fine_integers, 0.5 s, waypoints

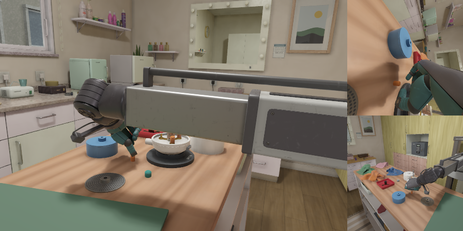R 725 -118 31, -44 -37 -82, 65 -76 0, 11, tips 18 27 104, 17 69 105, 6 36 87, -9 31 79, -18 32 70. Base. Camera 368 434 284, 39 -90 -22, -92 -40 3
72461,-11801,3087,26360,9760,-8358,1083,1781,2658,10385,1739,6889,10530,610,3594,8654,-872,3128,7862,-1762,3197,6976,0,0,0

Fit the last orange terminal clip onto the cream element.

72583,-11576,731,26360,9760,-8357,209,1781,3158,10385,1915,6025,10474,585,3654,8594,-904,3126,7718,-1734,3227,7047,-5,7,0
